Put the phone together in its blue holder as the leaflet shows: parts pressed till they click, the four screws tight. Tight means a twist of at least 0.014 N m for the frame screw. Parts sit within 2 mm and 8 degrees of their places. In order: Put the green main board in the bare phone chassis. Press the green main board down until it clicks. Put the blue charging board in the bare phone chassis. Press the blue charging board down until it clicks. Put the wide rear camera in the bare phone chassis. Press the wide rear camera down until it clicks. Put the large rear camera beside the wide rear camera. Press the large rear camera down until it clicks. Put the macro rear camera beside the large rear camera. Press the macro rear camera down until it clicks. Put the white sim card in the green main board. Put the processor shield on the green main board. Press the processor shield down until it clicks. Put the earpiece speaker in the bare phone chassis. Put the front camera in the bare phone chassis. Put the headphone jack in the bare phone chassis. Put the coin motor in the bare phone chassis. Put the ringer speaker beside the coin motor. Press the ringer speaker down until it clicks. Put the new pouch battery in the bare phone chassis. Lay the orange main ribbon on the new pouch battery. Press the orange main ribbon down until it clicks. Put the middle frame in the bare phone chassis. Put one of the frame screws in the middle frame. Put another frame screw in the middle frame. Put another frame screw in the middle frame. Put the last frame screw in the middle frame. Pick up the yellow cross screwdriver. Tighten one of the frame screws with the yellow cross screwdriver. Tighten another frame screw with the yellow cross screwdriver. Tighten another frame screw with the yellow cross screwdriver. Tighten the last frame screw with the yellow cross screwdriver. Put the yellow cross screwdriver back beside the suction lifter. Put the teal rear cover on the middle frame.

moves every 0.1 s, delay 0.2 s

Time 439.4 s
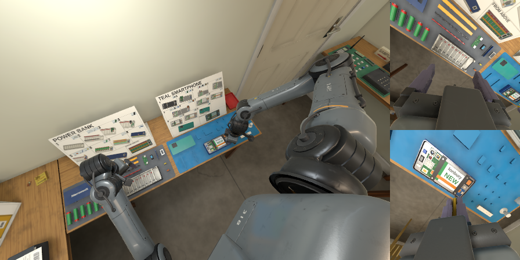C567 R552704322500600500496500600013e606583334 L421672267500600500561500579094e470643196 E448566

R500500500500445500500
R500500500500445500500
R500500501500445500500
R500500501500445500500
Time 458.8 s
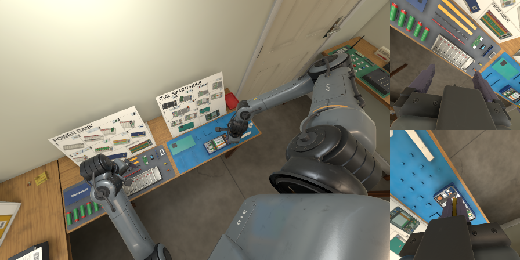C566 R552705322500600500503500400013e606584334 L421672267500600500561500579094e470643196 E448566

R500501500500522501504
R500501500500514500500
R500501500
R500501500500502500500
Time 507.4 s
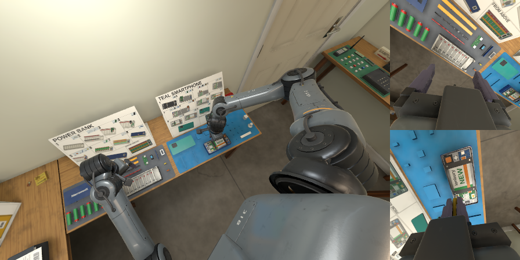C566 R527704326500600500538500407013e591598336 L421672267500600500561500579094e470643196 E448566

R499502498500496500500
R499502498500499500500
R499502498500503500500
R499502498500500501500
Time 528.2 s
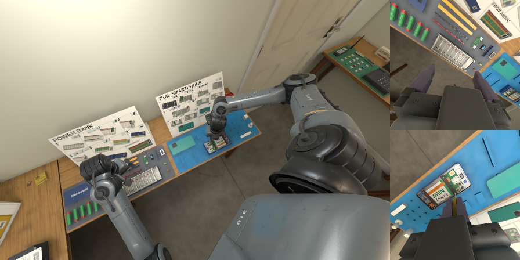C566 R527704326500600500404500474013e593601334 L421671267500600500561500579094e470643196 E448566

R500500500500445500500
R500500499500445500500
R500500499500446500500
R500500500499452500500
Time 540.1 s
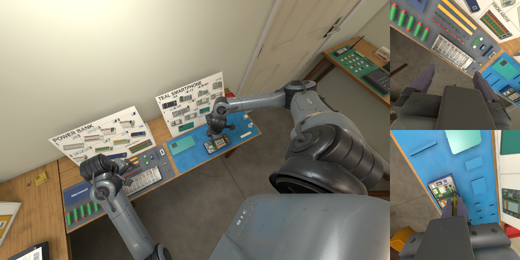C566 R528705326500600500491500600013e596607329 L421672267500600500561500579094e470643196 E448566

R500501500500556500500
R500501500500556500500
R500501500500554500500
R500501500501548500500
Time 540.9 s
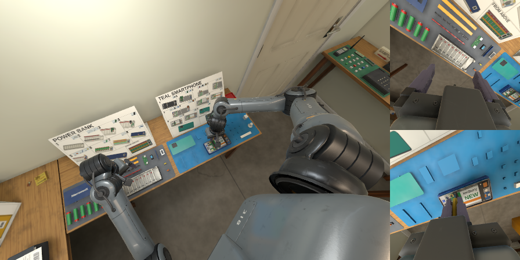C566 R527705325500600500599500517014e597611326 L421671267500600500561500579094e470643196 E448566

R500497500500497500500
R500498500500486500500
R500499500500472500500
R500499501500459500500
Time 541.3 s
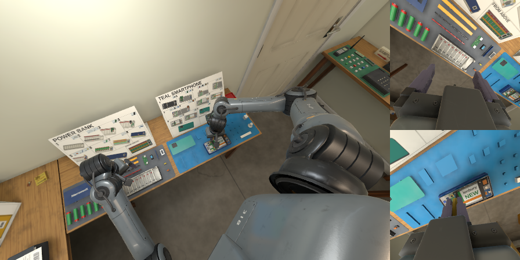C567 R527704325500600500598500522013e597610327 L421671267500600500561500579094e470643196 E448566

R501500501499450500500
R500500500499446500500
R500500500500445500500
R501500500500445500500
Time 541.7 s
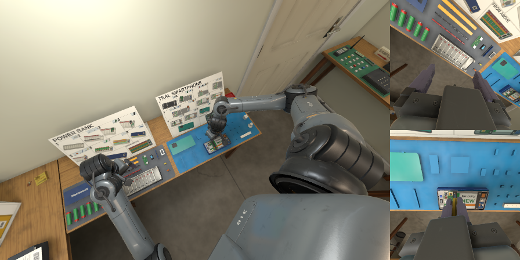C566 R528704326500600500555500583013e596608329 L421671267500600500561500579094e470643196 E448566

R500500500500445500500
R500500501500445500500
R500500501500445500500
R500500501500445500500
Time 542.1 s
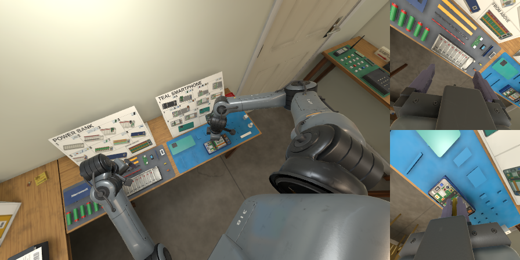C566 R528704326500600500475500597013e595605331 L421671267500600500561500579094e470643196 E448566

R499500500500445500500
R499500500500445500500
R500500500500445500500
R500499500500445500500
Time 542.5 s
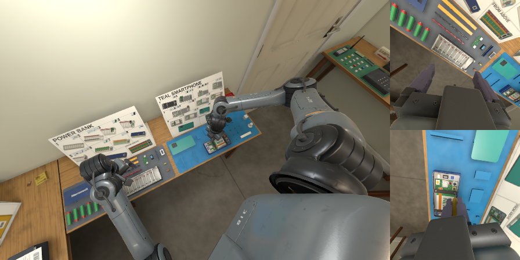C566 R527704326500600500416500555013e594604332 L421671267500600500561500579094e470643196 E448566

R500500500500445500500
R499500500500445500500
R499500500500445500500
R499499500499446500500
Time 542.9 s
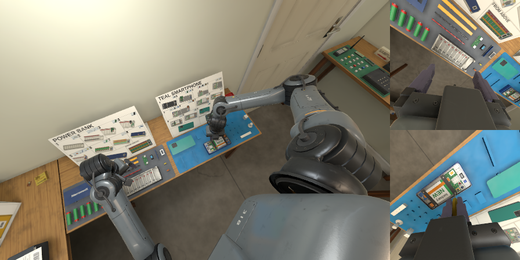C566 R527704326500600500403500474013e593602333 L421671267500600500561500579094e470643196 E448566

R500500499499445500500
R500500500500445500500
R500500499500446501500
R500500499500452501500
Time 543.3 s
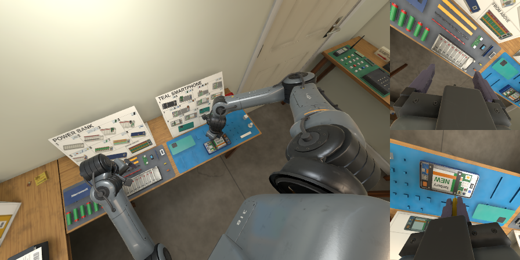C567 R527704326500600500455500411013e592600335 L421671267500600500561500579094e470643196 E448566

R500500500500461500500
R500500500500479500500
R500501500500496500500
R501502500
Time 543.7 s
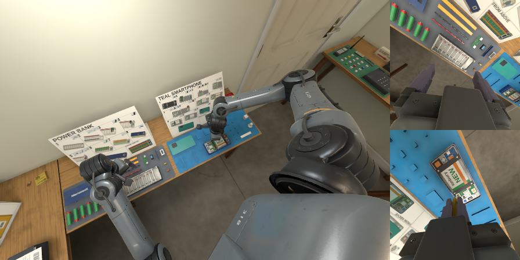C566 R527704326500600500518500402013e592599335 L421672267500600500561500579094e470643196 E448566

R500503500
hold
hold
hold
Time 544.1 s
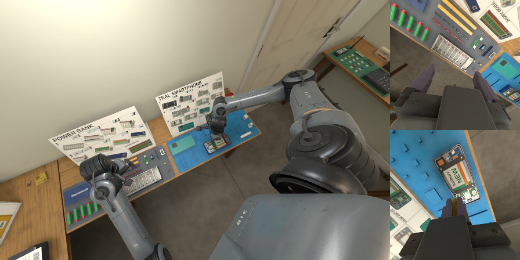C566 R527705326500600500518500402013e592599335 L421672267500600500561500579094e470643196 E448566

R499501500500502500500
hold
R499501500500499500500
R499501499500497500500
R499501499500500500500
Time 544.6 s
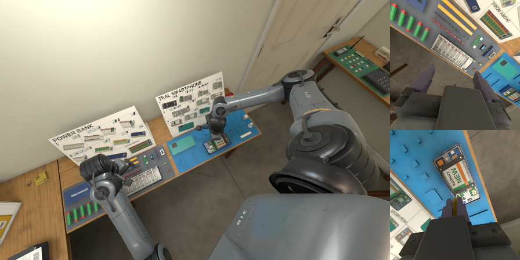C566 R527705326500600500517500402013e592600335 L421672267500600500561500579094e470643196 E448566

R499501500500503500500
R499500500500500501500
R498500500500497501500
R499500500500499500500
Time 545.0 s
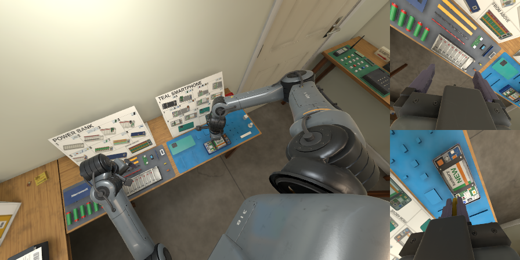C566 R527705326500600500517500402013e591600335 L421671267500600500561500579094e470643196 E448566

R499500500500503500500
R500501500500502501500
R501501500500499501500
hold
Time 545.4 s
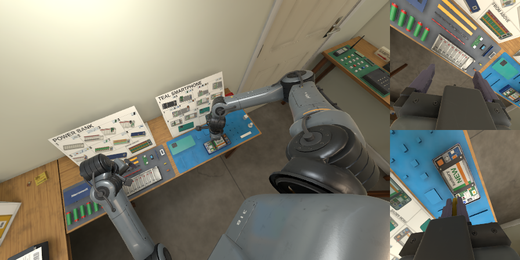C566 R527705326500600500517500401013e591600335 L421671267500600500561500579094e470643196 E448566

hold
R500501500500512500500
R500501500500521500500
R500501500500516500500
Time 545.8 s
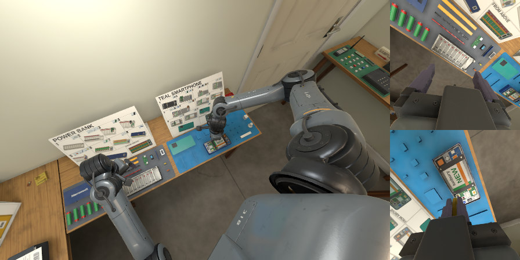C566 R527705326500600500507500400014e592600335 L421671267500600500561500579094e470643196 E448566

hold
hold
hold
hold
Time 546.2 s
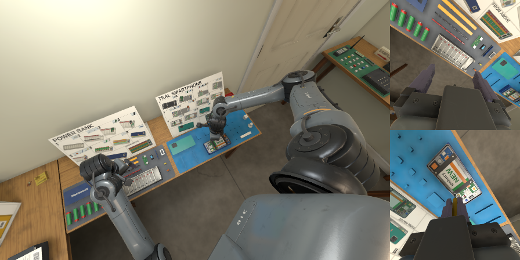C566 R527705326500600500497500400013e592600335 L421671267500600500561500579094e470643196 E448566

R500501500500512500500
R500501500500522500500
R501501500500516500500
R501501500500506499500
hold
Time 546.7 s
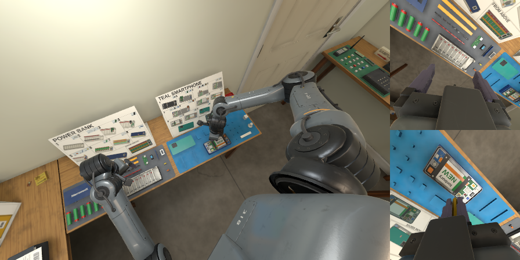C566 R527705326500600500477500403013e592600335 L421671267500600500561500579094e470643196 E448566

hold
hold
R500501500500512500500
R501501500500521500500
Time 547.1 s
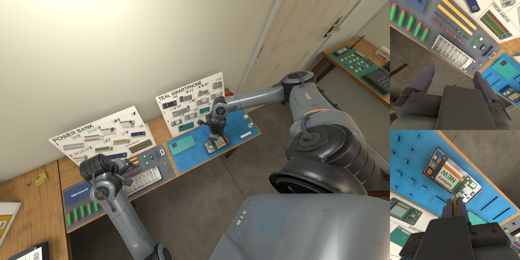C566 R527705326500600500476500403013e592601335 L421671267500600500561500579094e470643196 E448566

R501501500500516500500
hold
hold
hold
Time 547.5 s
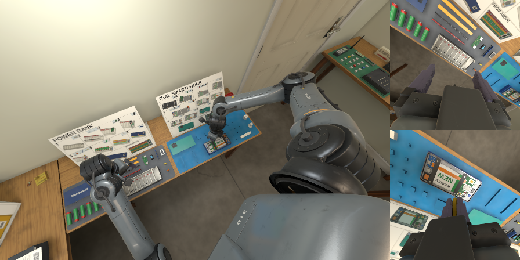C566 R527705326500600500457500410013e592601334 L421671267500600500561500579094e470643196 E448566

hold
R500501500500496500500
R500501500500491500500
R500501500501493500500
hold
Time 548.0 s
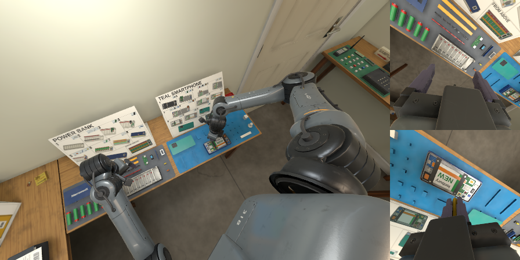C566 R527705326500600499463499407013e592601334 L421671267500600500561500579094e470643196 E448566

hold
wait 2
R501496500500499500500
R504492501500497500500
R513491505500492500500
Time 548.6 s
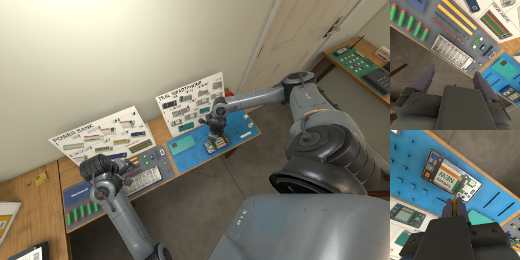C566 R527705326500600500465500406013e593600334 L421671267500600500561500579094e470643196 E448566

R522493508500485500500
R529496510500481500500
R531500511499480500500
R523502508499485500500
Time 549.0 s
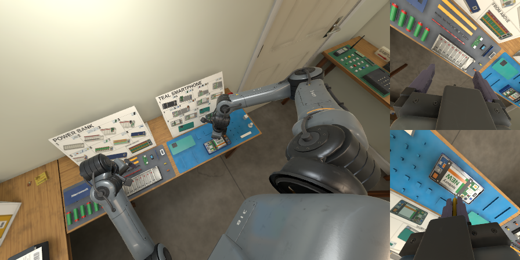C567 R536701329500600500485500401013e599593335 L421671267500600500561500579094e470643196 E448566

R514504505500491500500
R506503502
R502501500500499500500
R500500500
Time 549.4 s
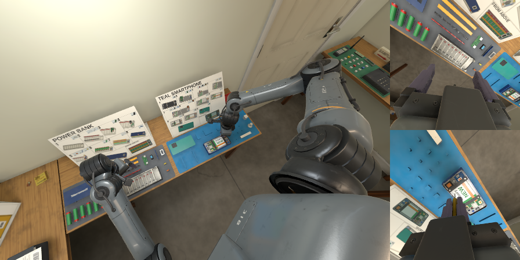C566 R543703331500600500501500400013e602588335 L421671267500600500561500579094e470643196 E448566

hold
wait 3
R501500501500492500500
R501501501500484500500
R501501502500480500500
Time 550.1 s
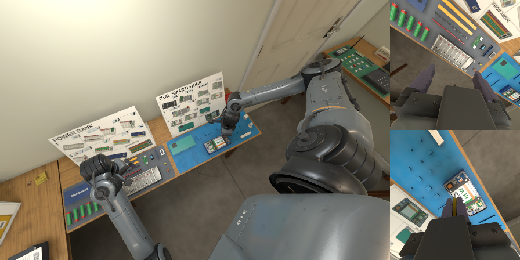C566 R543703331500600500503500400013e603588335 L421671267500600500561500579094e470643196 E448566

R501500503500478500500
R501500503500477500500
R502500503500476500500
R502500503500476500500
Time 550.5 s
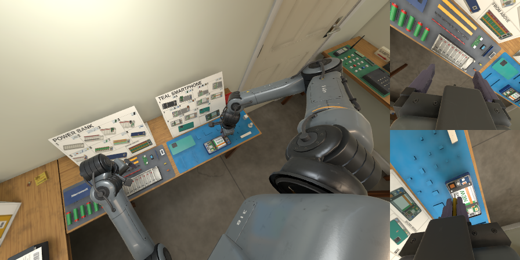C567 R544703333500600500538500408013e603587335 L421671267500600500561500579094e470643196 E448566

R501501503500477500500
R501501502500477500500
R502501502500477500500
R502502502500482500500
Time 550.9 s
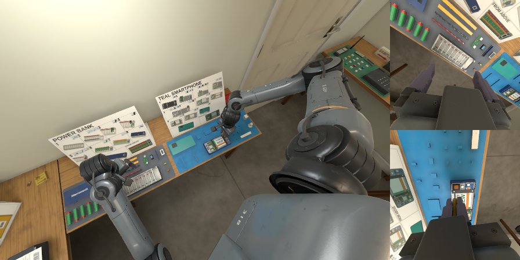C566 R544703334500600500568500427013e603587335 L421671267500600500561500579094e470643196 E448566

R501503501500489500500
R500503500500495500500
R500503500
R500502500
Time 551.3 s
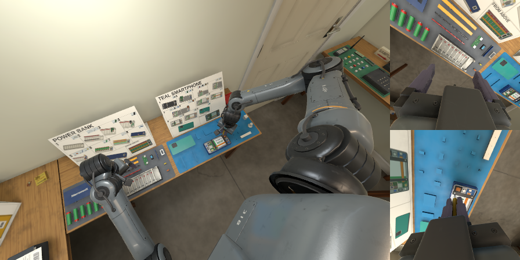C566 R545704334500600500581500442013e602587335 L421671267500600500561500579094e470643196 E448566

R500502500
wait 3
R500500500
R500499500500503500500
R500499500500516500500
R500499500500527500500
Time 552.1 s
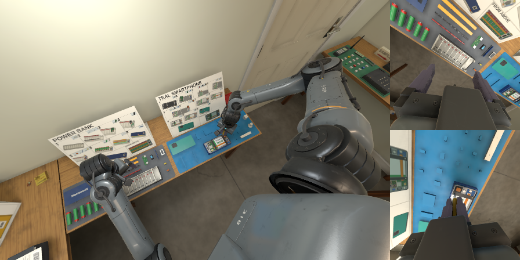C566 R545704334500600500581500441013e602587335 L421672267500600500561500579094e470643196 E448566

R500499500500524500500
R500500500500514500500
R500502501500506500500
R500503500
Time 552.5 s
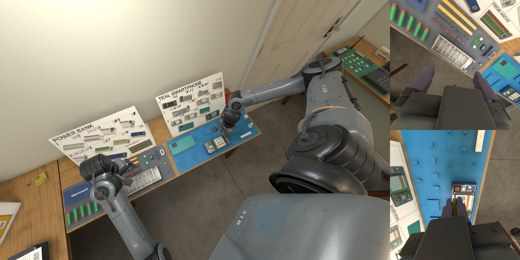C566 R545704334500600500557500418013e603587335 L421671267500600500561500579094e470643196 E448566

hold
R500501500
hold
hold
